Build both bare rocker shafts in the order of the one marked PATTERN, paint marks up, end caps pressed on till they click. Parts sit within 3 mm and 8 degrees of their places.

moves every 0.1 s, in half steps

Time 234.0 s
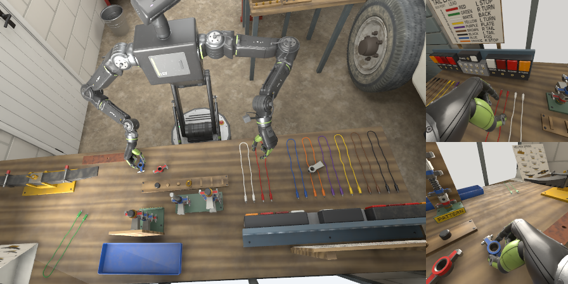C564 R368786354546573450426500432017t515524624i516567626m507545562r490543556l478542550e308736444 L523737346464589472439500579020t515477625i516428626m506457575r490460566l479461560e560694448

R499502501t499495500i500505500
Rt500492500i500508500m500499505r500498504l500499503
Rt500496500m500498507
Ri499503500m500498508r500498507l501498506
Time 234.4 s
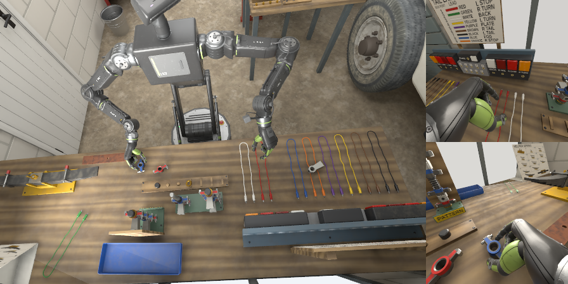C564 R368786354546574450426500433026t515518624i516575626m507543568r490541559l478541553e308736444 L523737346464589472439500579020t515477625i516428626m506457575r490460566l479461560e560694448

Rm499500506r500500504l501499503
Rm499501505r500500502
R497498503r500500502l500500502
hold
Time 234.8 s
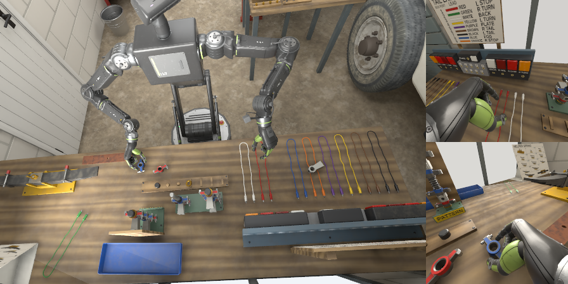C564 R368786354546574450426500433026t515518624i515575626m506544573r490541563l478539557e308736444 L523737346464589472439500579020t515477625i516428626m506457575r490460566l479461560e560694448

R499498501r500500502
Rr500500502l500500502
hold
R499488501r500499501
R497472503l501500501
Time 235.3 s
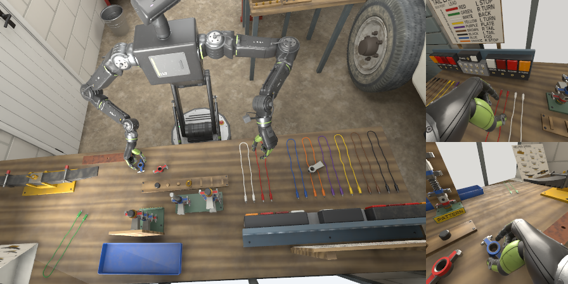C564 R368784354545574450426500433026t515518624i515575626m506544574r490540566l478539559e308736444 L523737346464589472439500579020t515477625i516428626m506457575r490460566l479461560e560694448

R499464504504502501500t500496500i500504500
R501466504511510508500
R504472504517514514500
R507478504519514515500
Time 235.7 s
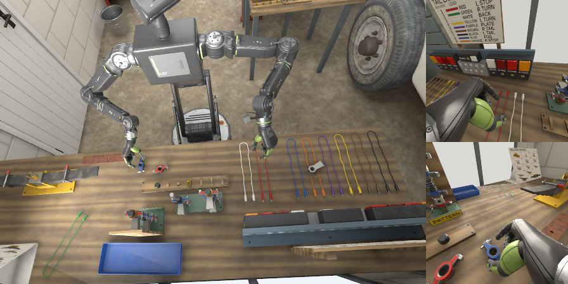C564 R368778355537581454421500438032t515515624i515579626m506544574r490540566l479539560e309736440 L523737346464589472439500579020t515477625i516428626m506457575r490460566l479461560e560694448

R507480504519516515500e529522456
R509482503520516514500
R506488503514512511500
R503494503509506506500
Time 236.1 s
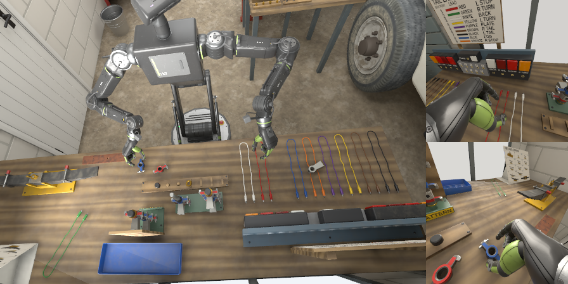C564 R369775355525589461416500446032t515515624i515579626m506544574r490540566l479539560e315741431 L523737346464589472439500579020t515477625i516428626m506457575r490460566l479461560e560694448

hold
hold
R496516496497502500500t500501500i500499500
R494534489497506500500t501506500i501494500l500500499
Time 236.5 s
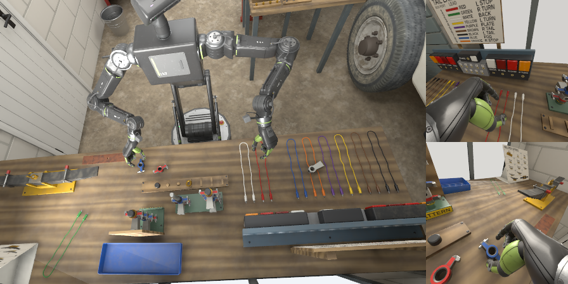C564 R369778355524589461415500447031t515515624i515579626m506544574r490540566l479539560e316741431 L523737346464589472439500579020t515477625i516428626m506457575r490460566l479461560e560694448

R497540492t500504500i500496500l500499500
R499536499t500506499i500494499l500500499
R497522503500500500500t500503500i500495500l500500501
R499510504t500503500i500495500l501500500
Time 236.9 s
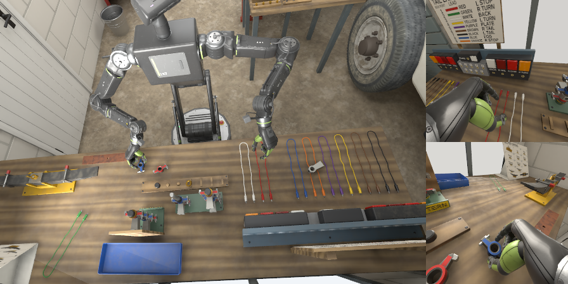C564 R369785354523589461414500449022t515521624i515572625m506544574r490540566l479539560e318744432 L523737346464589472439500579020t515477625i516428626m506457575r490460566l479461560e560694448

R499504501t500502501i500496500l500500501
Rt500503501i500495500
Rt500504500i500495500
Rt500505500i500495500
Rt500505499i500496499l500500499
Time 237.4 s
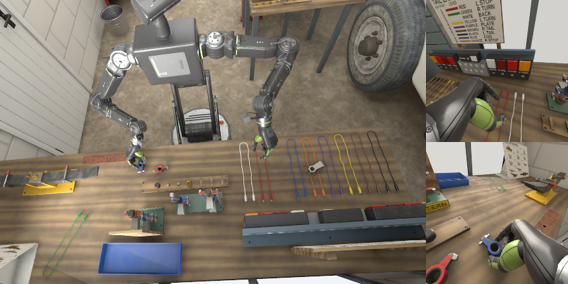C564 R369785354523589461414500449017t515524625i515568626m506544574r490540566l478539560e318744432 L523737346464589472439500579020t515477625i516428626m506457575r490460566l479461560e560694448

Rt501511497i501490497m500500498r500501498l501500498
R499496501t501517495i502484495m500500497r500500497l501500497
R499482501500498500500t501518495i502483495r500500497
R500464500500492500500i502483495m500500497r500500497l501500497
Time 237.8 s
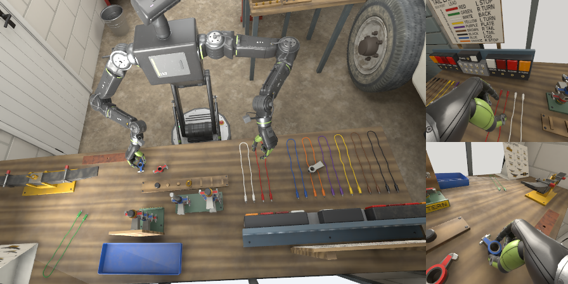C564 R369784354523589461414500448015t515526624i515567625m506544571r490540563l479539557e318744432 L523737346464589472439500579020t515477625i516428626m506457575r490460566l479461560e560694448

R504448496500480500500m500500497r500500497e476466487
R510434490500468500500m500500497r500500497l501500498
R520428483500464500500m500500497r500500497l500500498
R529428476500462500500
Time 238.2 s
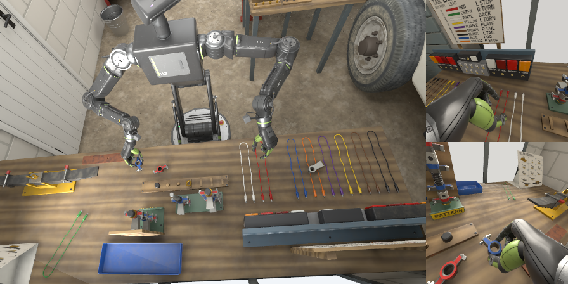C564 R372771351531589467427500432015t515526624i515567625m506544568r490540560l479539555e313736429 L523737346464589472439500579020t515477625i516428626m506457575r490460566l479461560e560694448

R538428470501462499500m500500497r500501497l500500498
R544428467501462499500
R551430463499460499500m500500497l500501498
R553434463499460499500e518478448
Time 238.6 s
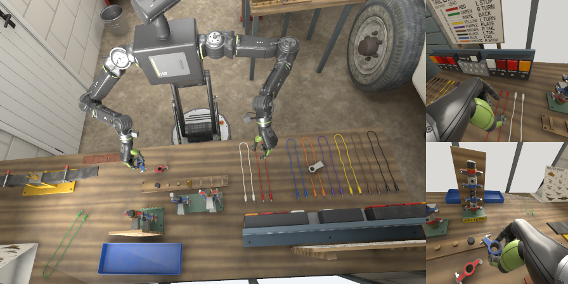C564 R382756344539589477450500413015t515526624i515567625m506544564r491541557l479540552e314731420 L523737346464589472439500579020t515477625i516428626m506457575r490460566l479461560e560694448

R556436460500462500500i503483495m500501498r499501499l500501499e524478442
R556438457500462500500
R559438454500462500500
R559442454499462499500r500502499l500501499
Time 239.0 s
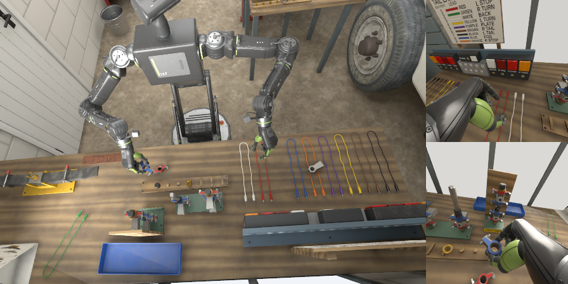C564 R395743335544589490478500403015t515526624i515567625m506545563r490541556l478541551e321727407 L523737346464589472439500579020t515477625i516428626m506457575r490460566l479461560e560694448

R560444453499462499500
R560446453500462500500
R560446453500462500500
R558448453499464499500
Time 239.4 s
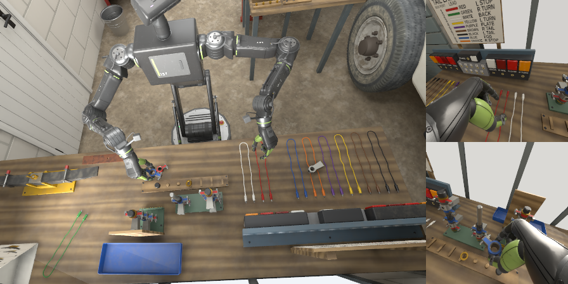C564 R409731325545589504508501400015t515526624i515567625m506545563r490543555l478542551e332720394 L523737346464589472439500579020t515477625i516428626m506457575r490460566l479461560e560694448

R555452453499464499500
R553456454500464500500
R542464463500470500500
R531474471499478499500
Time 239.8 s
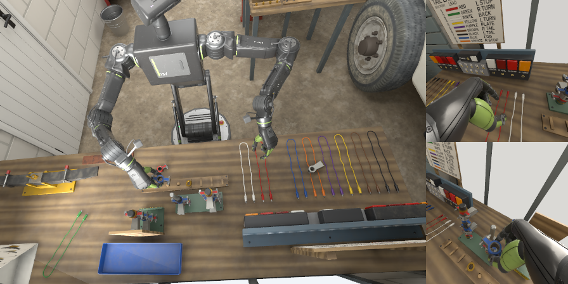C564 R421722315542589516534501406015t515526624i515567625m506545563r490543555l478542551e347712384 L523737346464589472439500579020t515477625i516428626m506457575r490460566l479461560e560694448

R514484486
R501492499499498499500
hold
hold
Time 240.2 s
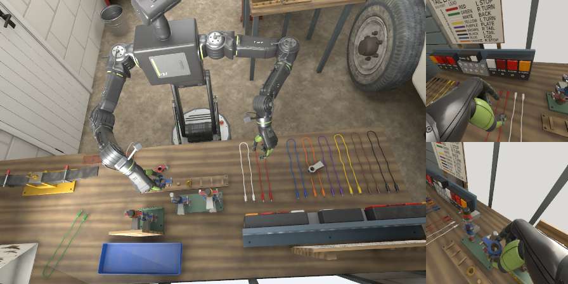C564 R423720313542589518538500408015t515526624i515567625m506545563r490543555l478542551e350710382 L523737346464589472439500579020t515477625i516428626m506457575r490460566l479461560e560694449

hold
hold
R522500466500496500500
R545502435500490500500
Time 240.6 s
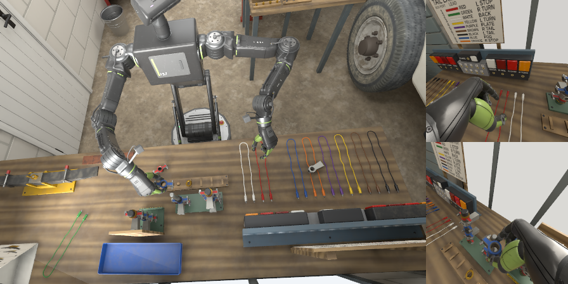C564 R427720308542589519540500409015t515526624i515566625m506545563r490543555l478542551e354709381 L523737346464589472439500579020t515477625i516428626m506457575r490460566l479461560e560694448

R546504442
R529506462499496501500
R511506483
R499504499
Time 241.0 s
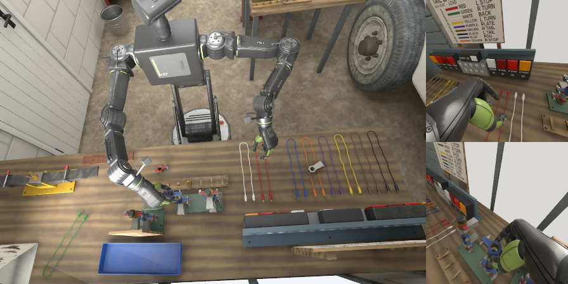C564 R433722300541589520544501410015t515526624i515566625m506545563r490543555l478542551e368701377 L524738346464589473439500579020t515477625i516428626m506457575r490460566l479461560e560694449

R494508503
R494510503
R499516504
R500522503
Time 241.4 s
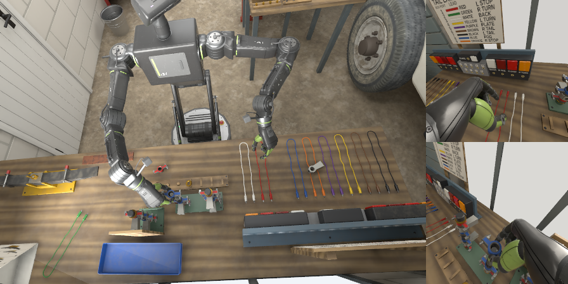C564 R432726301541589520543500410015t515526624i515566625m506545563r490543555l478542551e368703378 L523737346464589472439500579020t515477625i516428626m506457575r490460566l479461560e560694449

R499538501
R497552503
R497564503
R497566503
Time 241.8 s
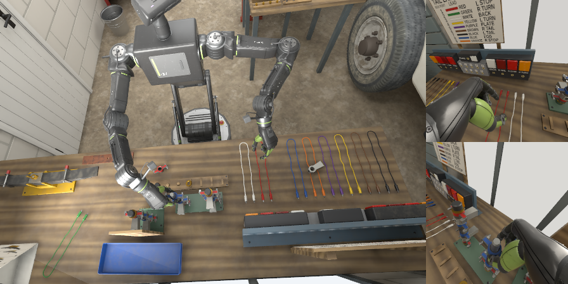C564 R432738300541589520543500410015t515525624i515566625m506545562r490543555l478542551e368710379 L523737346464589472439500579020t515477625i516428626m506457575r490460566l479461560e560694448

R497554503
R497536503t501514497i502488497
R497518503t500505499i500496499
R497508503t500499500i500501500
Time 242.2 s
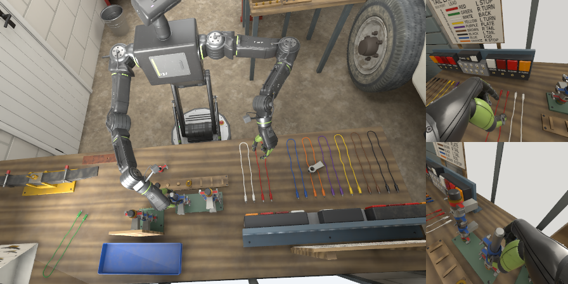C564 R432746300541589519543500410017t515524624i515566625m506545562r490543555l478542551e368714380 L523737346464589472439500579020t515477625i516428626m506457575r490460566l479461560e560694449

Rt500497500i500503500
Rt500495500i500505500
Rt500494500i500508500m500499505r500498504l500499504
Rt500496500i500506500m500499506r500499503l500499503
